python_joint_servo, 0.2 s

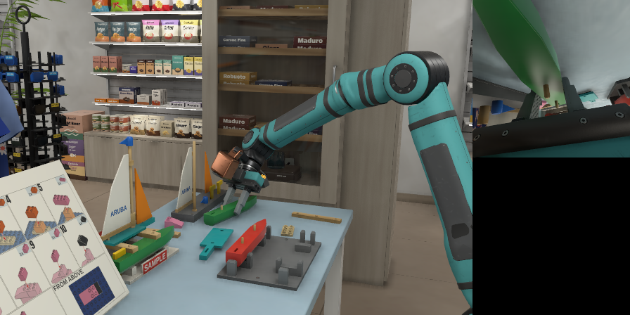R joints 35 19 100 41 74 -118, 727 -297 781, 26 59 -76, -91 41 0, 35. Base. Camera 432 1148 1258, 19 -96 -21, -98 -19 1
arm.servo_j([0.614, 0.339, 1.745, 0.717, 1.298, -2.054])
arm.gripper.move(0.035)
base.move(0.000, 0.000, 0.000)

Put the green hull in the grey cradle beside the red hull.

arm.servo_j([0.615, 0.332, 1.735, 0.714, 1.311, -2.043])
arm.gripper.move(0.000)
